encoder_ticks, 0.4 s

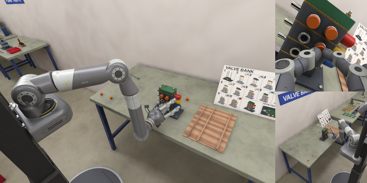R joints 31 85 -12 94 3 -118 110, 664 -278 113, 100 9 0, 8 -86 50, 0, tips 0 -12 176, 30 99 175, 0 11 179, -30 98 175. Torso joints 940. Base. Camera -18 -775 860, 55 60 -59, 67 -73 -12
2404,3012,1915,3113,2079,708,3297,0,0,-12,176,30,99,175,0,11,179,-30,98,175,940,0,0,2048

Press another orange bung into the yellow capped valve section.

2395,3011,1909,3115,2091,702,3305,14,0,-21,176,30,120,161,0,18,178,-30,123,159,939,0,0,2048
